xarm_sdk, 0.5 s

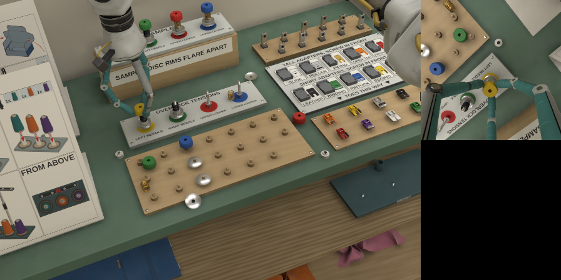R 395 -711 57, 0 0 -100, 43 -90 0, 25, tips 0 -21 199, 16 8 200, -15 10 200. Base. Camera 368 112 732, -10 -71 -70, -97 22 -9
arm.set_servo_cartesian([395.2, -710.8, 57.2, -179.8, 0.1, 25.6])
arm.set_gripper_position(121)
arm.move_thumb(0.0, -20.8, 199.1)
arm.move_index(15.5, 8.1, 199.8)
arm.move_middle(-14.9, 10.5, 199.8)
base.move(0.0, 0.0, 0.0)

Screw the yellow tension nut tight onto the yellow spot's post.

arm.set_servo_cartesian([394.9, -710.4, 56.9, -180.0, -0.1, -50.7])
arm.set_gripper_position(35)
arm.move_thumb(0.0, -8.9, 195.7)
arm.move_index(0.5, 0.0, 193.3)
arm.move_middle(-1.1, 1.0, 194.0)
base.move(0.0, 0.1, 0.0)
